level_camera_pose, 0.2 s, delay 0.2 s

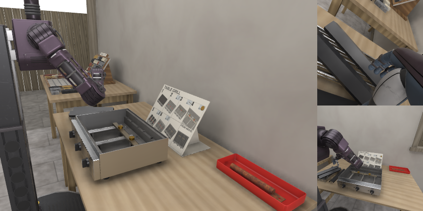R -373 388 1310, 0 100 -1, -25 1 97, 70, tips 13 -1 105, 17 81 106, 3 81 105, -10 81 102, -23 82 89. Base. Camera 537, 1 31 95, 100 -3 0
R407597578500600499475501597070t500500500i500500500m500500500r500500500l500500500 B500500500

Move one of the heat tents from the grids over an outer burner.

R393602592500600499490501599070t500499500l500499501
